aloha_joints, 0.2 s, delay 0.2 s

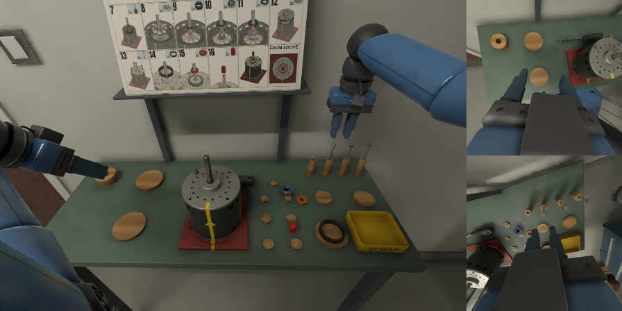R joints -6 27 68 0 -95 17, 595 -162 968, 1 0 -100, -18 -98 0, 23. L joints 48 4 103 33 -93 -64, 453 444 1022, 53 -22 -82, -39 -92 0, 66. Torso joints 843. Base. Camera 105 140 1314, 77 -1 -64, -5 -100 -5
[0.829, 0.072, 1.795, 0.570, -1.625, -1.125, 0.70, -0.106, 0.466, 1.195, -0.004, -1.654, 0.290, 0.24, 0.843, 0.000, 0.000, 0.000]

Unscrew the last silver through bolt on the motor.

[0.829, 0.073, 1.793, 0.570, -1.624, -1.125, 0.70, -0.215, 0.325, 1.585, 0.003, -1.902, 0.687, 0.24, 0.843, 0.000, 0.000, 0.000]
